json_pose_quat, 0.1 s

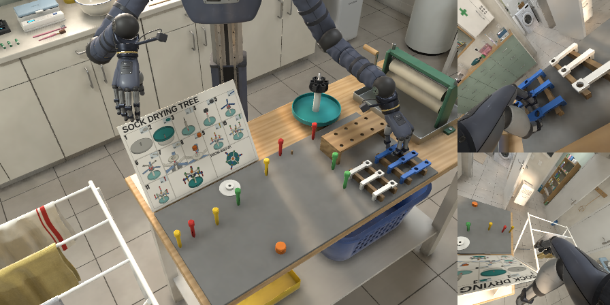R 545 -240 1195, 0 0 -100, 100 0 0, 96, tips 15 -12 123, 21 106 124, 4 106 125, -13 107 122, -28 104 102. L 468 577 903, 1 0 -100, -84 -54 -1, 18, tips 15 -29 125, 24 -62 126, 6 -63 126, -10 -40 66, -21 -39 60. Base. Camera 1545 81 1984, -71 -5 -71, -1 100 -5
{"right": {"position": [0.545, -0.240, 1.195], "rotation": [0.000, -0.707, -0.707, 0.000], "gripper": 0.096, "thumb": [0.015, -0.012, 0.123], "index": [0.021, 0.106, 0.124], "middle": [0.004, 0.106, 0.125], "ring": [-0.013, 0.107, 0.122], "little": [-0.028, 0.104, 0.102]}, "left": {"position": [0.468, 0.577, 0.903], "rotation": [0.002, -0.878, 0.480, -0.002], "gripper": 0.018, "thumb": [0.015, -0.029, 0.125], "index": [0.024, -0.062, 0.126], "middle": [0.006, -0.063, 0.126], "ring": [-0.010, -0.040, 0.066], "little": [-0.021, -0.039, 0.060]}, "base": [0.000, 0.000, 0.000]}

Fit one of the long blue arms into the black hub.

{"right": {"position": [0.546, -0.240, 1.194]}, "left": {"position": [0.468, 0.577, 0.902], "gripper": 0.001, "thumb": [0.017, -0.048, 0.118], "index": [0.022, -0.052, 0.122], "middle": [0.006, -0.054, 0.122], "ring": [-0.010, -0.040, 0.063], "little": [-0.021, -0.039, 0.058]}}
